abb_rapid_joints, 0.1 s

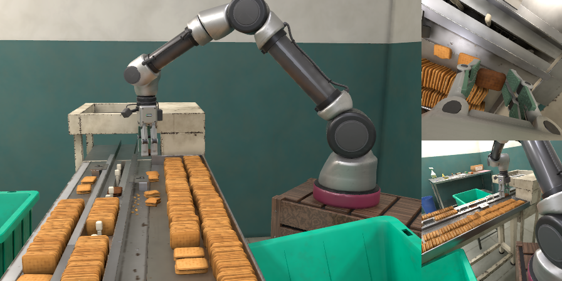R joints 66 36 86 -1 57 -31, 448 -682 73, -1 -1 -100, -57 -82 1, 57. Camera 1402 318 366, -78 -60 -19, -61 79 0
MoveAbsJ [66.2,36.3,86.1,-0.6,57.1,-31.2], vmax, fine, tool0;
g_MoveTo 56.7;

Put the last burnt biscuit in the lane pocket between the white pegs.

MoveAbsJ [62.4,34.7,83.7,-0.7,61.3,-24.5], vmax, fine, tool0;
g_MoveTo 53.3;
